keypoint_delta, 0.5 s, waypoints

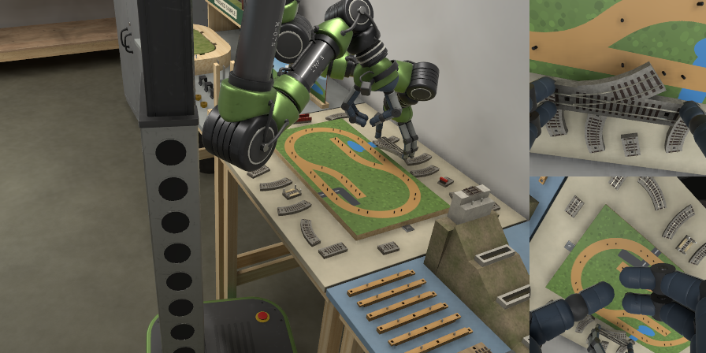R 246 535 1019, 0 100 0, -94 0 34, 5, tips 0 -11 129, 12 10 131, -12 10 131. L 395 742 1302, 7 100 5, -53 -1 85, 105, tips 0 62 145, 12 -59 146, -12 -61 147. Base. Camera 1663, 2 55 83, 100 -4 0

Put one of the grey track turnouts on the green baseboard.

R500500500t500499500i500500500m500500500 L498520450510500489490500510t500495501i500506501m500503501 B500500500
